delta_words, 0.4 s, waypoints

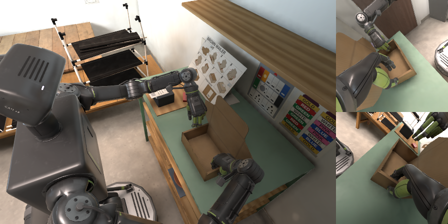R 214 783 356, 1 100 -1, -41 1 91, 6, tips 16 38 123, 23 59 124, 6 59 124, -10 43 55, -22 42 51. L 111 687 567, -1 100 0, -39 -1 92, 29, tips 15 -25 124, 24 -69 125, 6 -69 125, -10 -40 66, -22 -39 59. Base. Camera 1611, -1 74 68, 100 1 0

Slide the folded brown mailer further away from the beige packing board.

R left 11 down 5 near 12 tipaway 0 close 6t500507498i499497499m500497499r500500500l501499500 L right 1 down 1 away 1 close 1t500500500i500500500m500501500r500500500l500500500 B513506500
